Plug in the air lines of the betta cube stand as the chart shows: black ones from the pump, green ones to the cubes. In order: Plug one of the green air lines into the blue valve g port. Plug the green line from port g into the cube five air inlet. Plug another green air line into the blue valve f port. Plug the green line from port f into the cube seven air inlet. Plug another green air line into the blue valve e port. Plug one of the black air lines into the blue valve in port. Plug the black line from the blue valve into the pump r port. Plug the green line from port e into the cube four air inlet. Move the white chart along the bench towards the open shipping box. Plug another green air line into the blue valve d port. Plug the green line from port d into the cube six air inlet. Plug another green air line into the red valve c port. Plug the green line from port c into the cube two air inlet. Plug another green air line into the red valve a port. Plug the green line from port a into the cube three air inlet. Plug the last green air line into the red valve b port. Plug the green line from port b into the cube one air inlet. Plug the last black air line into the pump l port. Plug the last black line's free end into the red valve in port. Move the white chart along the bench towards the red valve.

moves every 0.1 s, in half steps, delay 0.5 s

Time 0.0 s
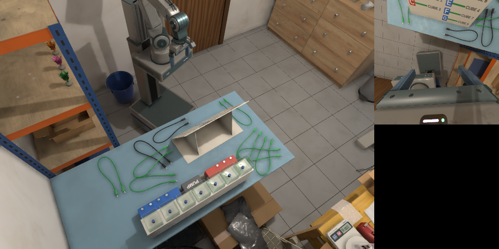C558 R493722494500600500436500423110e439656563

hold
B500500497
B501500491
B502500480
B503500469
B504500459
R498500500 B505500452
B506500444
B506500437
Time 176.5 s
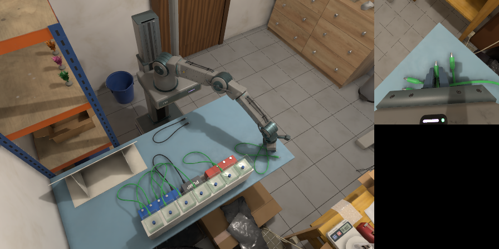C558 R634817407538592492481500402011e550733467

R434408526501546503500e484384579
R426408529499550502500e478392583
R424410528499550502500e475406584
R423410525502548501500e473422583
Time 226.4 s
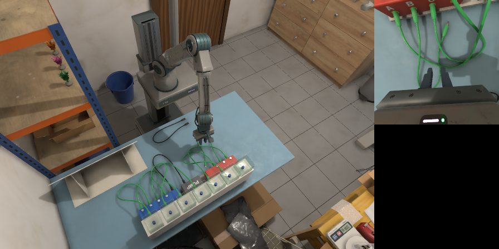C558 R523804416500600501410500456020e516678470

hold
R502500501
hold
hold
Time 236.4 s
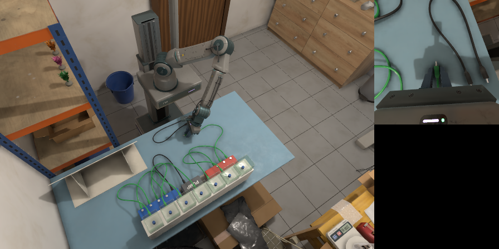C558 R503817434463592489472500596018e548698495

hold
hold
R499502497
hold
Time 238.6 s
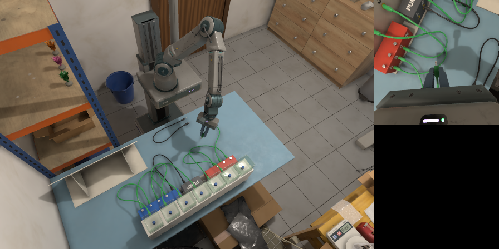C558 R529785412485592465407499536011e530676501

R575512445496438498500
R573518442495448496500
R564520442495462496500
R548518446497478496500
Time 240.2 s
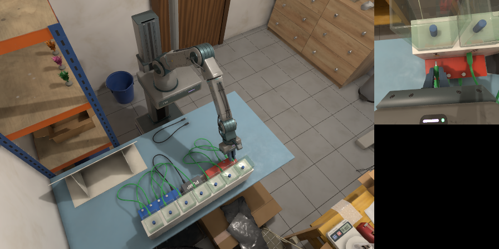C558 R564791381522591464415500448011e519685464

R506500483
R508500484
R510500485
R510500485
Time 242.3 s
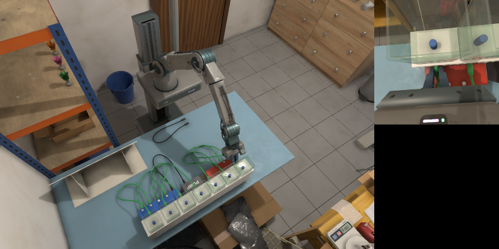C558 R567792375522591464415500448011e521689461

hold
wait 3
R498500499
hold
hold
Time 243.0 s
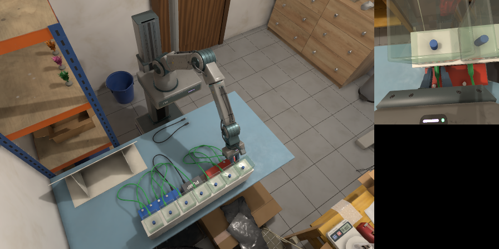C558 R568792375522591464415500448020e521690461

R498498499
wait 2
R496494503
R494486508
R485472522500494500500
R475466537500484500500
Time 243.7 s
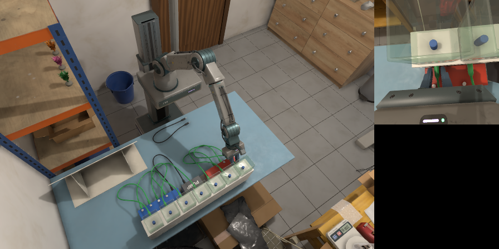C558 R567791375522591464415500448020e521690461

R459462558500472500500
R444468575500460500500
R436478587501450498500e398438513
R432490591501446498500e394448509
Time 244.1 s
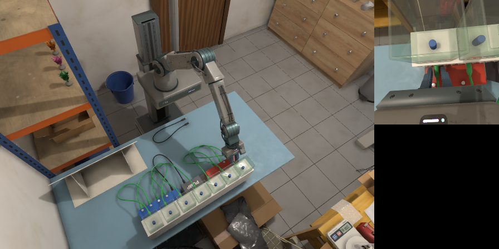C558 R566789376522591464415500448020e519686462

R430504595502442501500e392462503
R425512595502440501500e394474500
R423516596502440501500
R423518596500440500500
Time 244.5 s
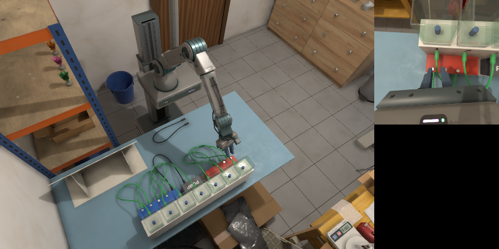C558 R557782389530591470429500429020e502673466

R423522596500440500500
R419526594503440499500
R417532593502438501500
R417540593502436501500
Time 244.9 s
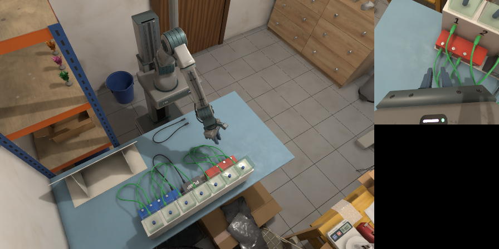C558 R542783409539591485464500407020e480667467

R415546592502436501500
R419550585501440503500
R433554570501452503500
R453556551501466503500
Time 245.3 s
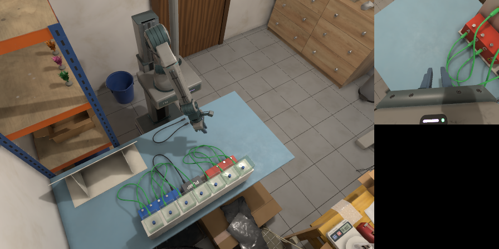C558 R526788429542591502507499400020e464665468

R473548529500482500500
R489534513500492500500
R496518503
hold
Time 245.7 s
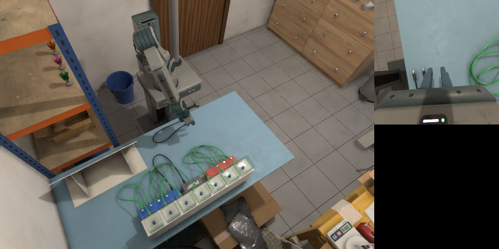C558 R509798448536591520549500413020e455669464

hold
hold
R501514503502506496500
R500528504506512492500
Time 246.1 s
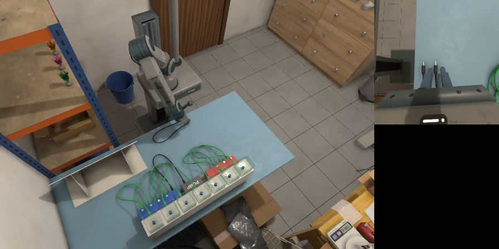C558 R504807453533591524559500420020e453674458

R499538506507514490500
R498538504505512494500
R501530503
R500520500
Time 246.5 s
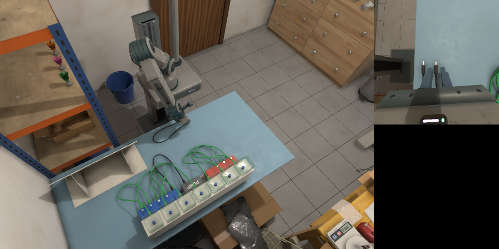C558 R504807453533591524559500419020e452675457

R500510500
hold
hold
R500502500500500500480
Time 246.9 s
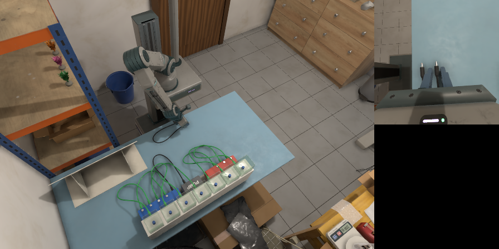C558 R504815454540588525552501415020e445684449

hold
hold
hold
hold
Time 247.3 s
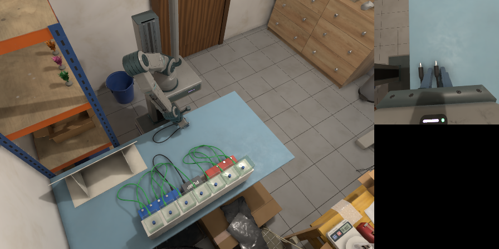C558 R504816454540588525552500414020e445685448

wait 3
R499490502
R499476497
R500456482
R500444462e510456543
R499438437501498498500e515460538
R497438414
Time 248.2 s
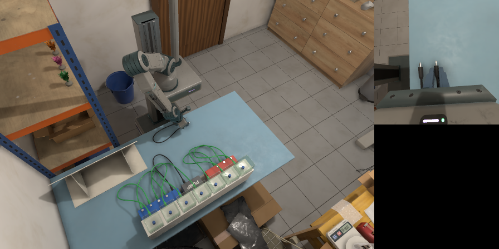C558 R504816454540588525552500414011e445684449

R495438400
R497440396
R499442395500508500500
R505444393500518500500
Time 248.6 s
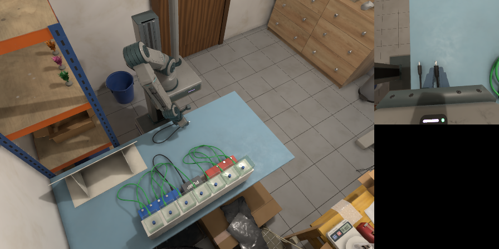C558 R504805447540588525552500415011e447676457

R510446392500536500500
R515448390498552499500
R520450390498564499500
R520452390500568500500
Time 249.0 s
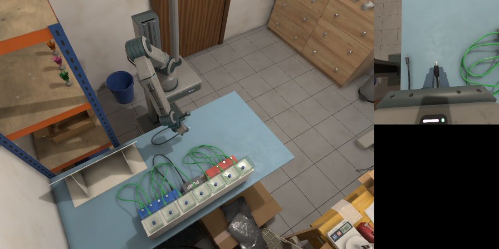C558 R503792425541588525551501414011e449674459

R521460392500570500500
R516472397499570502500
R511502417500570504500
R507534435502570505500
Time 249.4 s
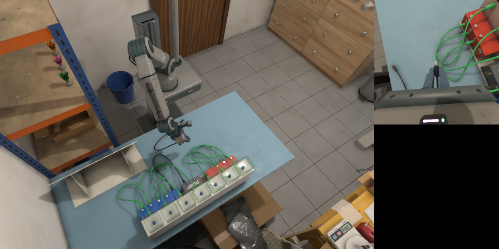C558 R506781402547588509518500402011e453673459

R503564453501570507500
R499580464503568508500
R498586472505562509500
R498586477505556507500
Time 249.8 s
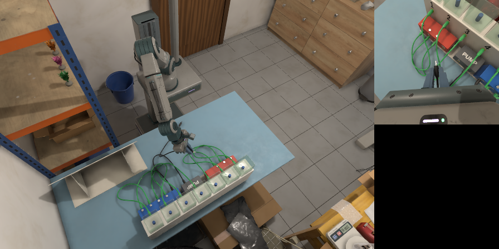C558 R509776381544589486468501405011e461673457

R498580481503540504500
R494570488501524503500
R490556489501512503500
R490542489
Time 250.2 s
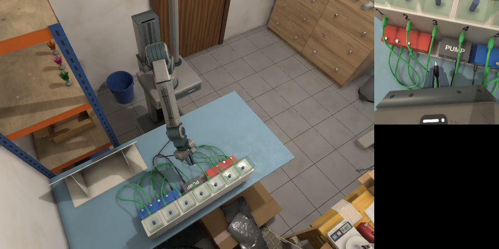C558 R509790372529591470427501431011e474678451

R492528489500500500500
R493516492
R497506496
hold
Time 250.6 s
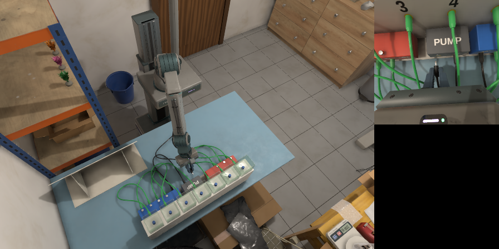C558 R508805368520592467415500448011e482685445

hold
hold
hold
hold
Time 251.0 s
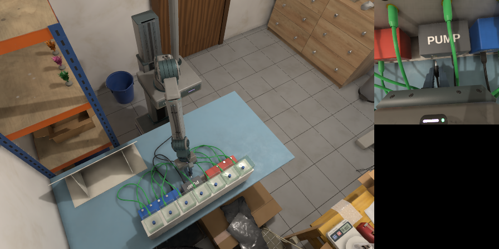C558 R507809367520592467415500448011e481689442

hold
hold
hold
hold
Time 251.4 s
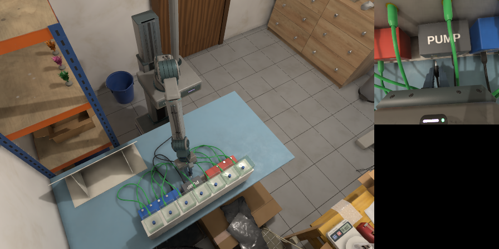C558 R507809367520592467415500448011e481689442

hold
hold
hold
hold
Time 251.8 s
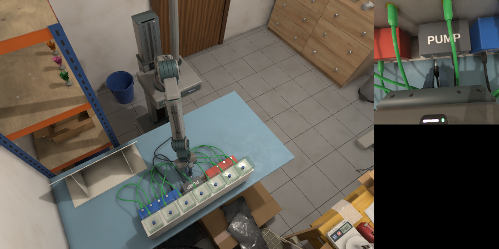C558 R507809367520592467415500448011e481689442

hold
hold
hold
hold
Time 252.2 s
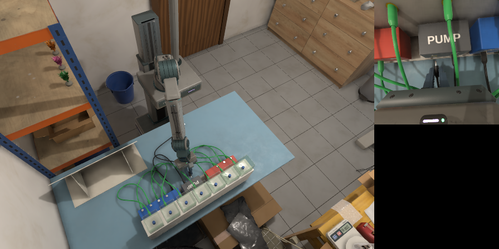C558 R507809367520592467415500448011e481689442

hold
hold
hold
hold
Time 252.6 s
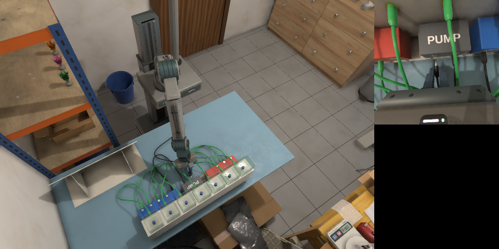C558 R507809367520592467415500448011e481689442

hold
hold
hold
hold
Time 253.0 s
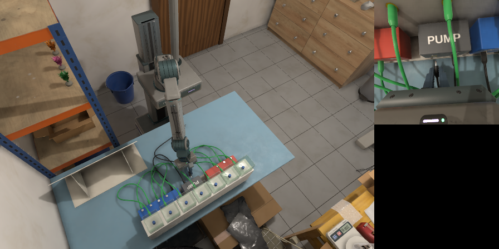C558 R507809367520592467415500448011e481689442

R504500495
R508500493
R510500489
R511500487
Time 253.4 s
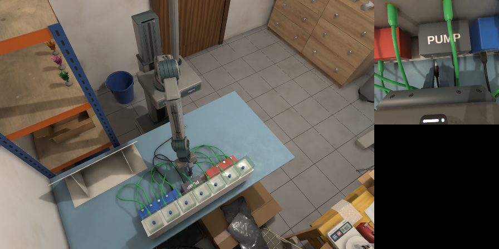C558 R507809367520592467415500448011e481689442

R511500486
R510500485
R510498483
R511498481
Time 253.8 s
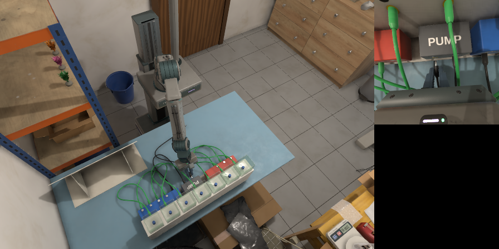C558 R508809365520592467415500448011e482689441

R510498483
R510498483
hold
R503498493
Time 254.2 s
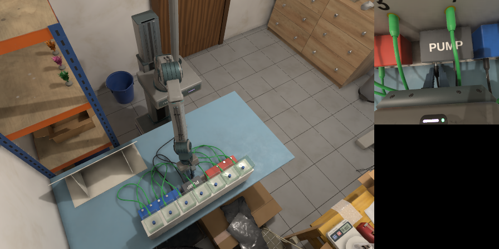C558 R510809363520592468415500448011e485691440

R501498498
R499498502
R499498502
R497498501
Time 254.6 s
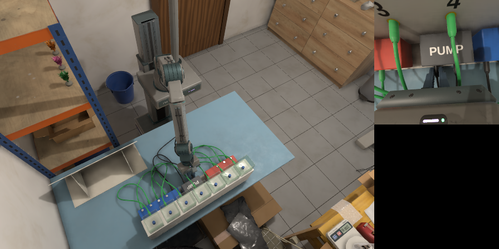C558 R511809362520593468415500448011e486692440

hold
hold
R498498499500500500510
R499500497500500500509
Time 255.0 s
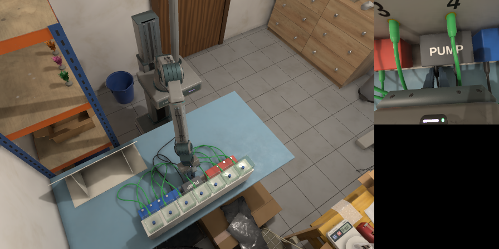C558 R511809362520592467415500448011e485692440

hold
hold
hold
R502500501
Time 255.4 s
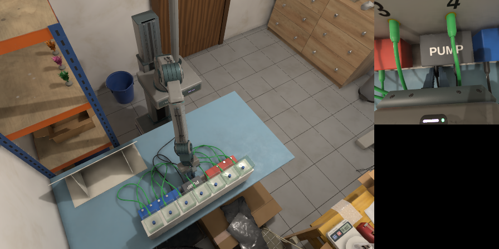C558 R511809362521592467415500448016e485692440

hold
hold
hold
R498490504
R496480509500498500500
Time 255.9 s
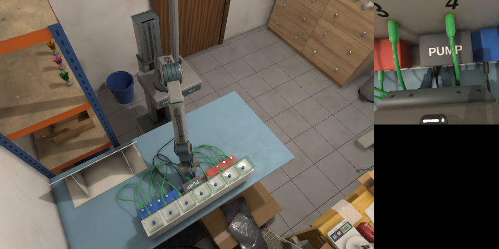C558 R511809361521592467415500448020e485692440

R490460520500492500500
R485442531500482500500
R477422547500468500500
R471418564500458500500e438436555
R473434583500450500500
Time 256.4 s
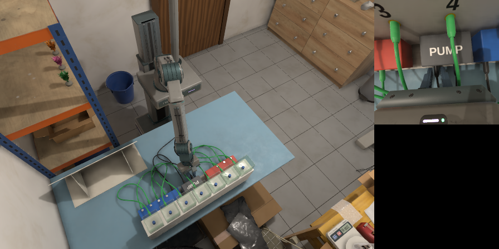C558 R511807362521592467415500448020e484690441

R478458600500444500500
R479480617502440501500
R479496626502440501500
R486506626501438498500
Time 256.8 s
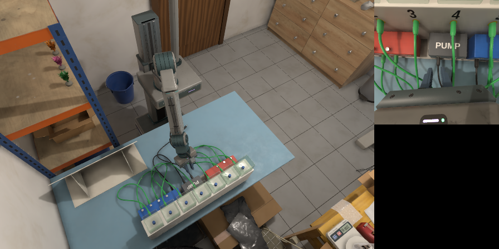C558 R506793372527592471428500431020e474679450

R488512621501436498500
R492518614503430499500
R498524606503426499500
R503528599501422498500
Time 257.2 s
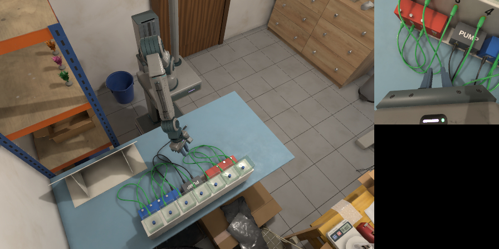C558 R502787395535592485462499408020e461670461

R502530597501422498497
R501532594501422498500
R500534591502426501500
R500540573502438501500
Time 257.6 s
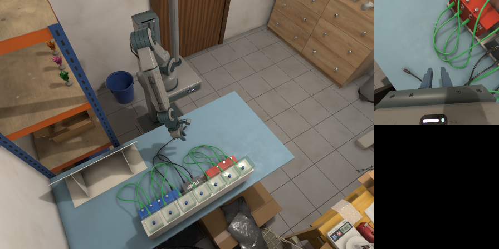C558 R500791419539592504510500401020e452668465

R500546555500454500500
R500544531500474500500
R500534513500490500500
R500520504
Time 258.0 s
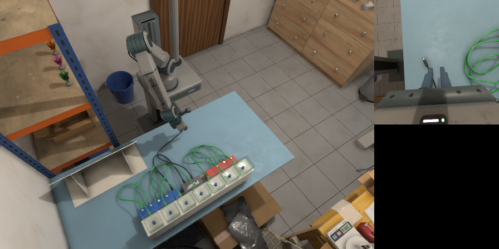C558 R500798439532592525562500422017e450671462

hold
hold
hold
R502514501503498499500
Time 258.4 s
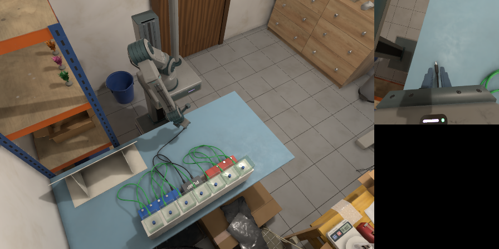C558 R501806447525591531578500438017e452676455

R502530501
R502540501503496499500
R499538502
R499530502501498498500
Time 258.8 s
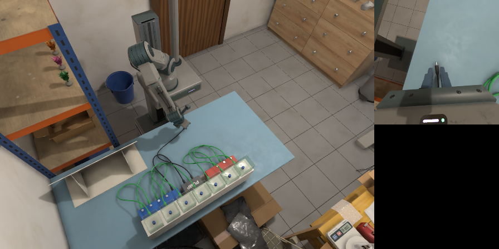C558 R501807447525592531578500438017e452677454

R500520500
hold
hold
R500502500500500500483
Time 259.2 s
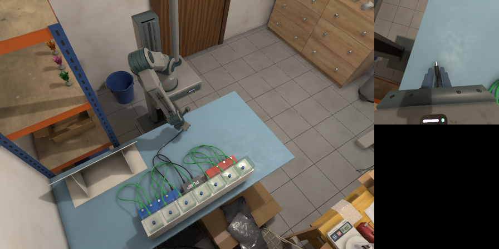C558 R501814447525591534580500440017e452683448

hold
hold
hold
hold
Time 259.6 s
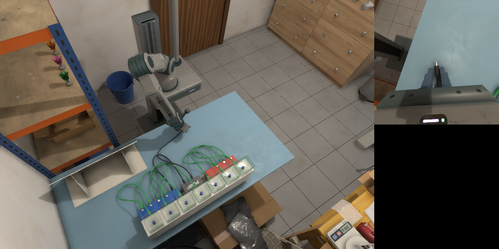C558 R501817447526590534580500440017e451685446

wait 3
R503488499500502500500
R504472497500504500500
R506452487500514500500e501464536
R511440472500528500500
R521434452500546500500
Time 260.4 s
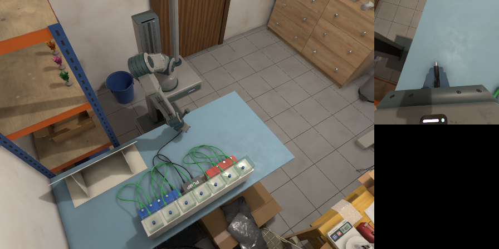C558 R501817447526590534580500440011e451685446

R526436437500562500500
R529442432501568498500
R527448431501570498500
R522464435500570500500
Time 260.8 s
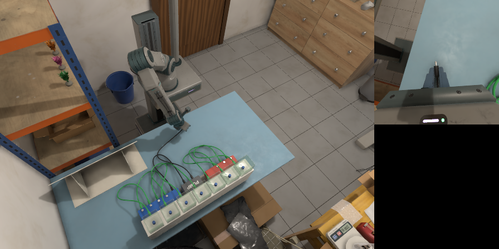C558 R502808444529591531573500431011e451678453

R517478437498570499500
R514490438498570499500
R511496441500570500500
R512498443500568500500
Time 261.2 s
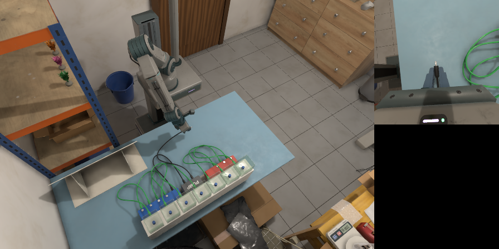C558 R508795431540590515533501406011e452671462

R510498443500568500500
R511500441500568500500
R513504442499566502500
R519516438501558503500
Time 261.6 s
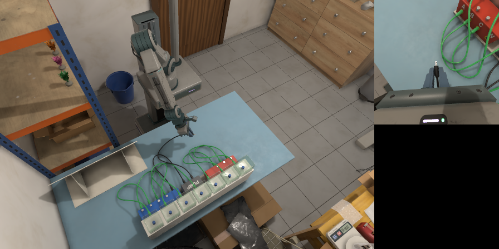C558 R511792418542591493483500402011e457668464

R527530435503550504500
R529540434503540504500
R531540440503532504500
R529534449501520503500
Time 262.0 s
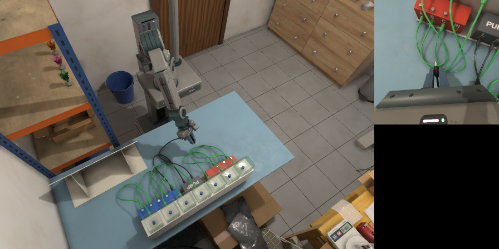C558 R513793405533591474438501422011e468668464

R527530458
R524526465
R524524469500500500500
R524522474
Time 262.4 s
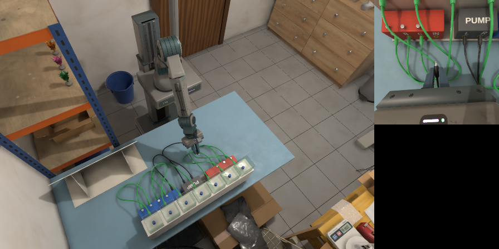C558 R519800392523592467417501445011e487674458

R520520476
R515516483
R510510489
R504504495
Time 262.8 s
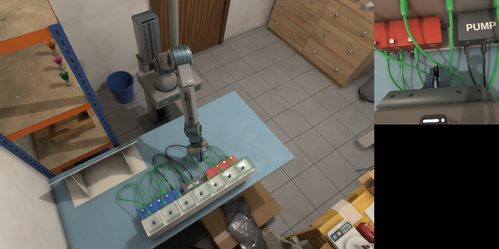C558 R524805384521592467415500448011e495681453

hold
R500500500
hold
hold
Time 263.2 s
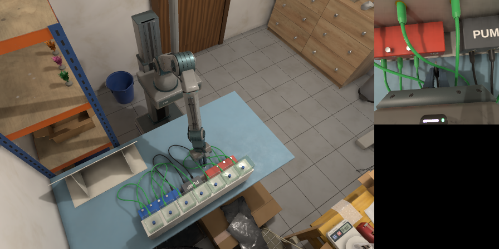C558 R527809380520592467415500448011e498685450

R503500495
R505500489
R509500486
R510500485
R510500483
R510500483
